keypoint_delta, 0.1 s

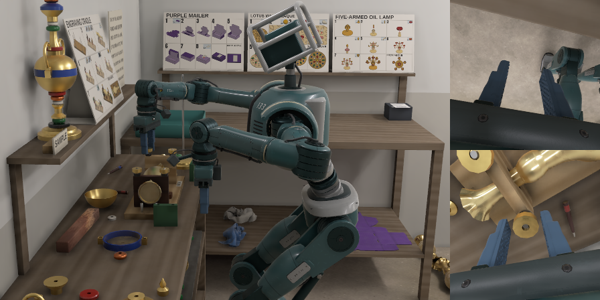R -261 526 2008, 1 100 0, -35 0 -94, 39. L -51 559 1533, 0 100 0, 3 0 100, 40. Base. Camera 1420, 0 25 97, 100 -1 0

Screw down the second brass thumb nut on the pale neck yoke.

R500500498472500504529500498 L500500500 B500500500
